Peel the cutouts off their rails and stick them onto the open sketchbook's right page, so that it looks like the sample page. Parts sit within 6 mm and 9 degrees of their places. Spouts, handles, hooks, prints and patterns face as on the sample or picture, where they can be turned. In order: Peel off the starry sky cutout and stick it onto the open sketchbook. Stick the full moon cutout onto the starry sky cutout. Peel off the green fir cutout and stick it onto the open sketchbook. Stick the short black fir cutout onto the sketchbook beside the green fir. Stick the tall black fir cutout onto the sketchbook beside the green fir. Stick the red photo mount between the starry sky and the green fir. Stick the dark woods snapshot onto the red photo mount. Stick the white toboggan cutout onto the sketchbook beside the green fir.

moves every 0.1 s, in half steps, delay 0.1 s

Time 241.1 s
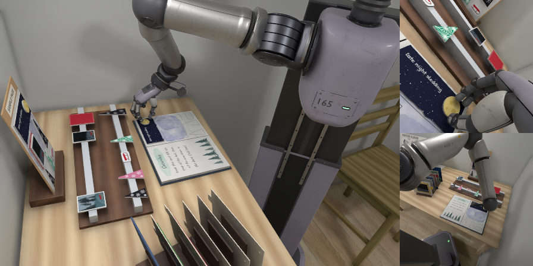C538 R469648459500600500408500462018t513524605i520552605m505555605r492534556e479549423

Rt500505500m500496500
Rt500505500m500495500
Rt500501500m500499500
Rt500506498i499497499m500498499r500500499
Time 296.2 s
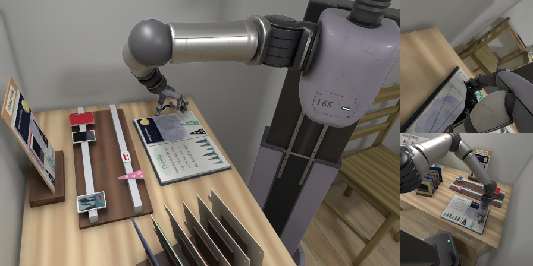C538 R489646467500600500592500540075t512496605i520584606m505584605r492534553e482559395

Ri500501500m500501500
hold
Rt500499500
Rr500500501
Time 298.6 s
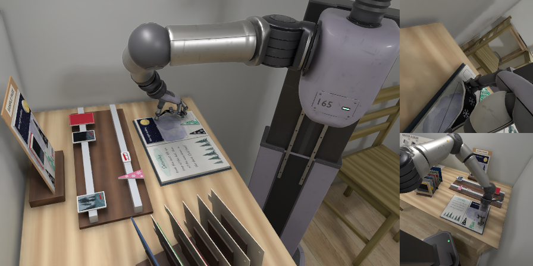C538 R489651467500600500592500540080t512493604i520585606m505585605r492534555e482562397

hold
Rm500501500
hold
hold
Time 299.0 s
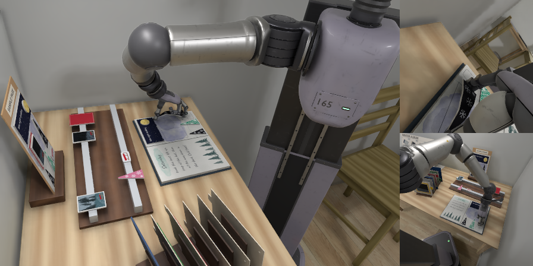C538 R489651467500600500592500540081t513489603i520588605m505590605r492534555e482562397

Rt499497499i498507497m498506499
hold
hold
hold
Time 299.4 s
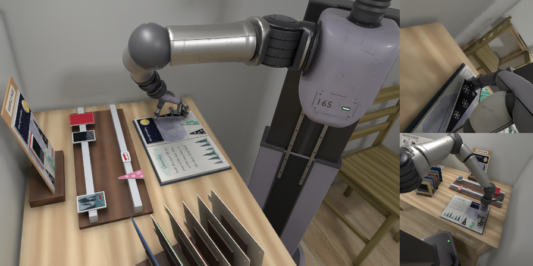C538 R489651467500600500592500540081t512487602i518593603m504595605r492534555e482562397

hold
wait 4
R501494498
R501490498
R501486498
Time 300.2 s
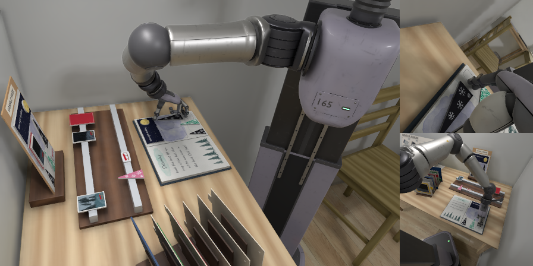C538 R489650467500600500592500540081t512486602i518593603m503596604r492534555e482562397

R502486499
R502488499
hold
hold
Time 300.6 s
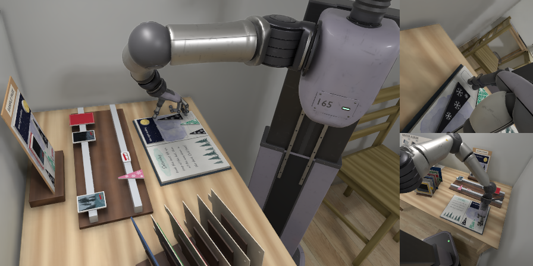C538 R489649467500600500592500540081t512486602i518593603m503596604r492534555e482561396

hold
hold
Rt500508503i502491503m502489501
R504500501
hold
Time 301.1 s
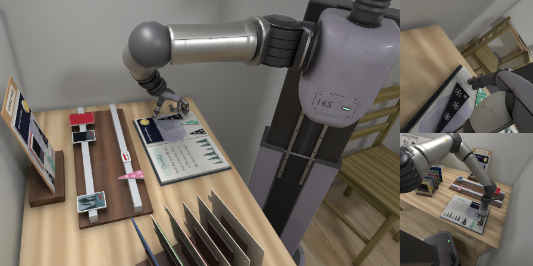C538 R489648467500600500592500540081t512488603i518591604m504593605r492534555e482561396

Rt500506501i501498500m500495500
Rt500505500i500501499m500495500
Rt500504500i500502499m500495500
Rt500503500i500503498m500495500
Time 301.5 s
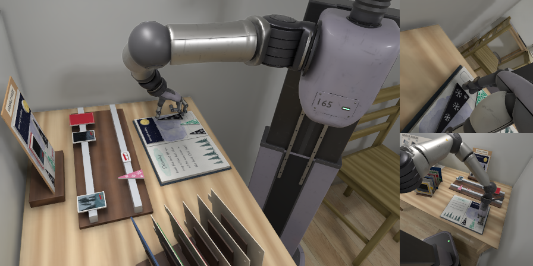C538 R489648467500600500592500540072t512497605i520580607m505583605r492534555e482561397

Rt500504500i501503498m500495500
Ri501503498m500495500
Rt500503500i500508498m500495500
Rt500503500i500508498m500495500
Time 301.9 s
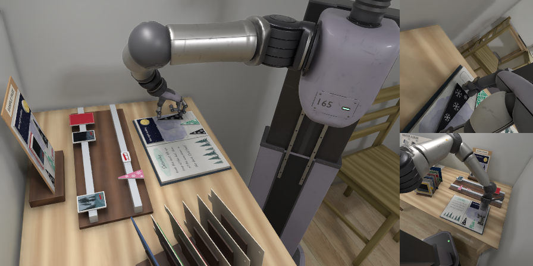C538 R489648467500600500592500540064t512501605i520579607m505576605r492534555e482561397

Rt500503500m500495500
Rt500503500m500495500
Rt500503500m500495500
Rt500503500m500495500
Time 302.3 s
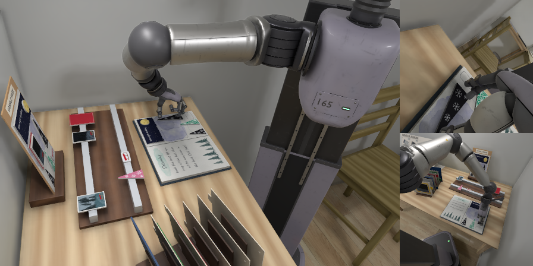C538 R489648467500600500592500540061t512505605i520587605m505570605r492534555e482561397

Rt500503500m500495500
Rt500503500m500495500
Rt500503500m500495500
Rt500503500m500495500
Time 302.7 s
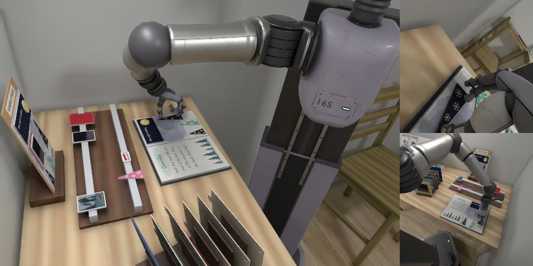C538 R489648467500600500592500540055t512508605i520587605m505564605r492534555e482561397

Rt500503500m500495500
Rt500503500m500495500
Rt500503500m500495500
Rt500503500m500495500
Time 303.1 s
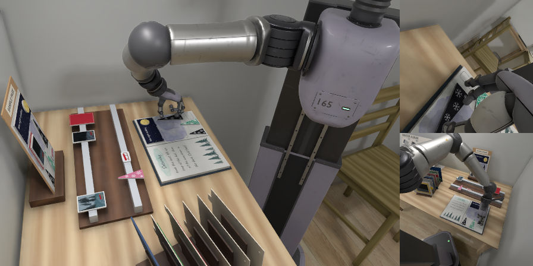C538 R489648467500600500592500540049t512511605i520587605m505558605r492534555e482561397

Rt500503500m500495500
Rt500504500m500495500
Rm500495500
Rt500504500m500496500
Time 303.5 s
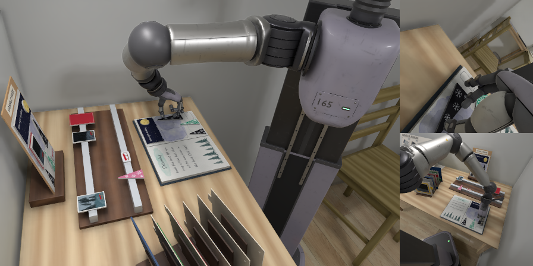C538 R489648467500600500592500540042t513515605i520587605m505552605r492534555e482561397

Rt500504500
Rt500504500
Rt500504500
Rt500504500
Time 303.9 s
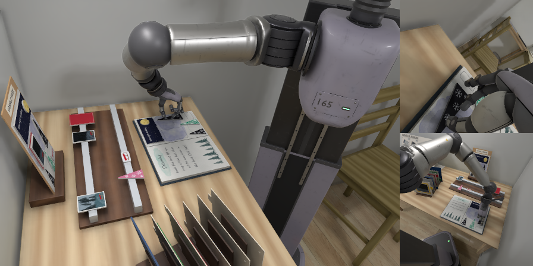C538 R489648467500600500592500540036t513519605i520587605m505548605r492534555e482561397

Rt500505500
Rt500505500
Rt500504500
Rt500505500
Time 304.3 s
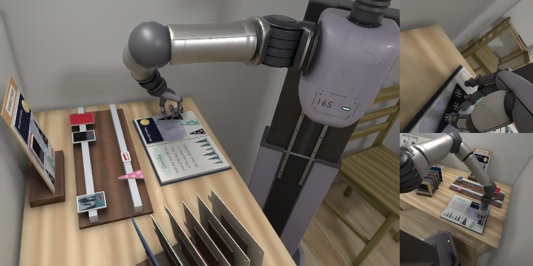C538 R489648467500600500592500540031t513524605i520587605m505548605r492534555e482561397

Rt500505500
Rt500501500m500499500
Rt500507497i500496501m500496498r500500499
Rt500502500i500497501m501500500r500500501
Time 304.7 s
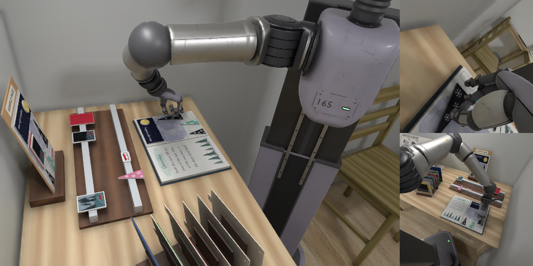C538 R489648467500600500592500540026t513529605i520587605m505548605r492534555e482561397

Ri500497500m500501500r500500501
Ri500498500
Ri500498499
Ri500497499r500500499
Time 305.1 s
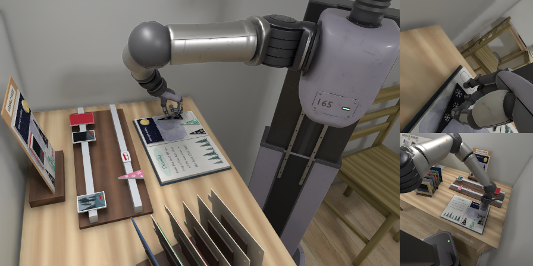C538 R489648467500600500592500540021t513531605i520582606m505548605r492534556e482561397

hold
Ri500495500
Ri500494500
Ri500494500
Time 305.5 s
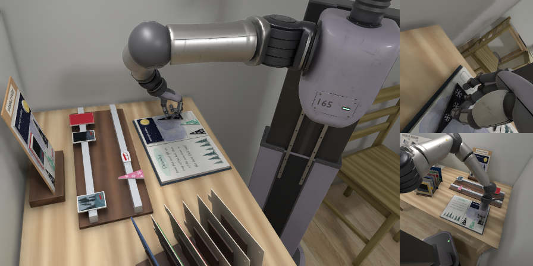C538 R489648467500600500592500540019t513531605i520577605m505548605r492534555e482561397

Ri500495500
Ri500495500
Ri500494500
Ri500495500
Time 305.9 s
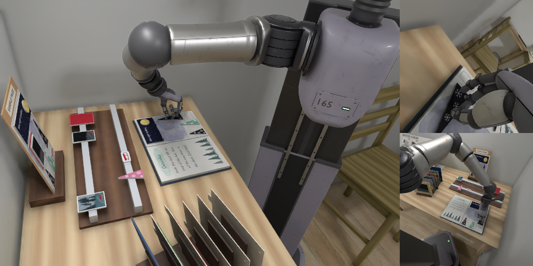C538 R489648467500600500592500540016t513531605i520570605m505548605r492534555e482561397

R504498499i500495500
R506498502i500495500
R508498502i500495500
R508500502i500495500
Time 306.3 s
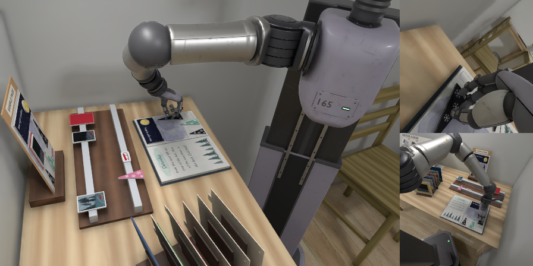C538 R490648467500600500592500540012t513531605i520564605m505548605r492534555e482561397

R508500502i500495500
R508500502i500496500
R508500502i500496500
Ri500496500
